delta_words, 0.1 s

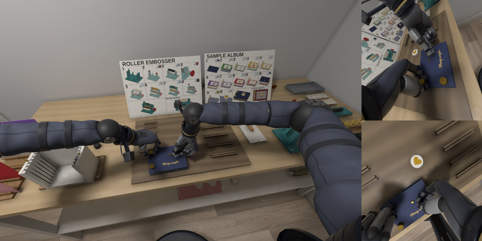R -23 525 317, -63 70 -35, 61 72 34, 0, tips 16 42 124, 24 52 125, 5 47 122, -10 41 60, -21 40 55. L -125 526 325, -1 100 -1, -81 -1 -58, 11, tips 16 -34 124, 23 -58 125, 6 -63 125, -10 -41 59, -21 -41 53. Base. Head -10 46. Camera 573, 0 72 70, 100 0 0

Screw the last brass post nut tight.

R down 3 near 1 tipaway 0t500504499i500498499m500506503r500500500l500500500 L left 1 up 1 away 2 cw 15 tipright 1 close 11t498494498i499502500m500504499r500500499l500499498 B500500500
